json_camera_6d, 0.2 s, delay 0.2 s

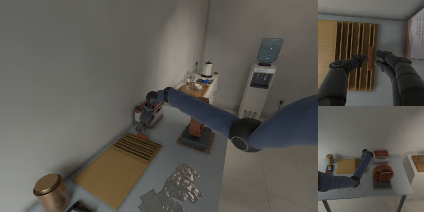R -117 156 942, -31 76 57, 46 -40 79, 20, tips 0 -22 177, 15 20 178, -15 20 178. Base. Camera 657, 0 -89 -45
{"arm": {"position": [-0.117, 0.156, 0.942], "rotation": [-0.834, -0.505, 0.223, 0.456, -0.402, 0.794], "gripper": 0.020, "thumb": [0.000, -0.022, 0.177], "index": [0.015, 0.020, 0.178], "middle": [-0.015, 0.020, 0.178]}, "base": [0.000, 0.000, 0.000]}

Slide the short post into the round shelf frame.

{"arm": {"position": [-0.117, 0.172, 0.951], "rotation": [-0.830, -0.507, 0.231, 0.464, -0.400, 0.791], "gripper": 0.020, "thumb": [0.000, -0.022, 0.177], "index": [0.015, 0.019, 0.178], "middle": [-0.015, 0.020, 0.178]}, "base": [0.000, 0.000, 0.000]}
